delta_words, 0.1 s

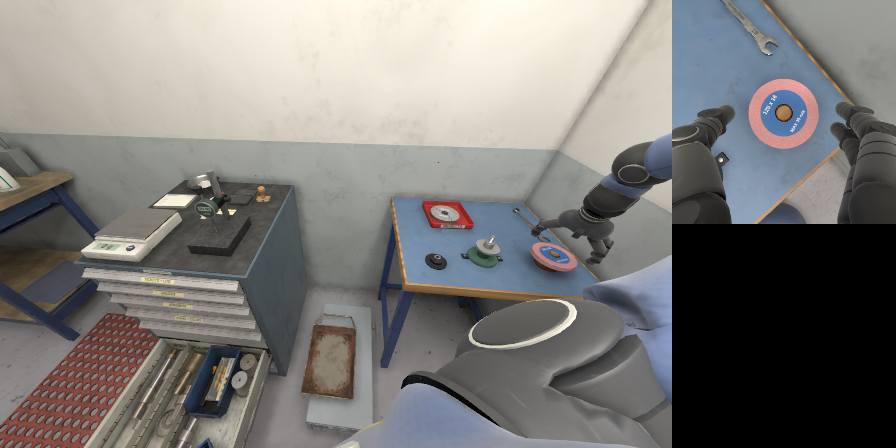R 750 516 538, 36 88 30, 66 0 -75, 130, tips 0 -76 178, 15 76 179, -15 76 179. Base. Head -32 38. Camera 629, 0 62 78, 100 0 0

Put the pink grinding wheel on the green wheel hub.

R right 4 down 30 away 3 tipaway 0 close 5t500501500i500498500m500498500 B500500500 E501500
